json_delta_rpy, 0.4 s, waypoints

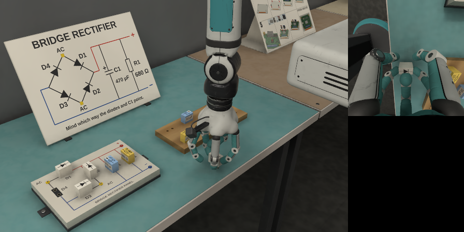R 360 145 42, 0 0 -100, 63 -77 0, 38, tips 0 -37 146, 35 -11 147, 14 19 148, 12 -17 93, -22 -8 148. Camera -124 735 632, 62 -58 -53, -67 -74 1

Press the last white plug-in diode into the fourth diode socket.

{"arm": {"position": {"x": 2.4, "y": 6.6, "z": 23.5}, "rotation": {"roll": 0.0, "pitch": -0.6, "yaw": 0.0}, "grip": 0.15, "thumb": {"thumb_x": 0.0, "thumb_y": 0.7, "thumb_z": 0.1}, "index": {"index_x": 0.6, "index_y": 0.1, "index_z": 0.0}, "middle": {"middle_x": -11.5, "middle_y": -8.4, "middle_z": -5.9}, "ring": {"ring_x": 0.1, "ring_y": -0.1, "ring_z": 0.0}, "little": {"little_x": 11.0, "little_y": 7.9, "little_z": -5.9}}}
